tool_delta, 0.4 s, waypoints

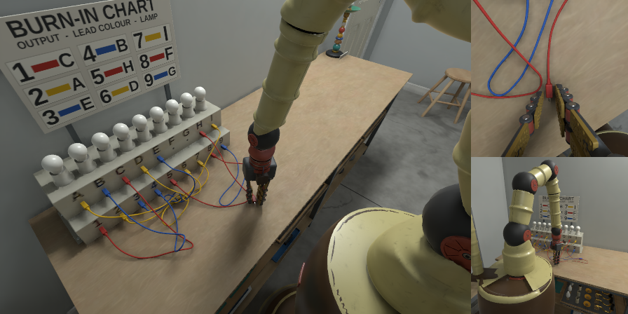R 82 660 479, 0 100 0, 98 0 18, 22. Base. Camera 688, 2 70 72, 100 -2 0

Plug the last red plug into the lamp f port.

R517499510500500500500
